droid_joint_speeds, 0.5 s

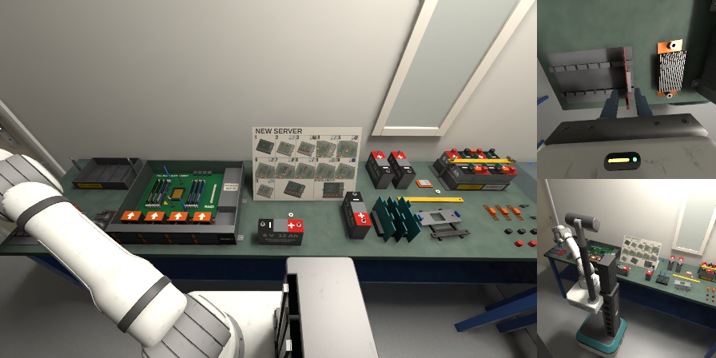R joints 32 60 54 0 66 58, 669 -381 103, 0 0 -100, -100 0 0, 28. Torso joints 555. Base. Head -90 46. Camera -76 69 737, 0 -70 -72, -100 0 0

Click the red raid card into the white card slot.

[0.02, 0.08, -0.01, 0.00, -0.06, -0.02, 0.74, 0.000, 0.000, 0.000, 0.000, 0.00, 0.00]
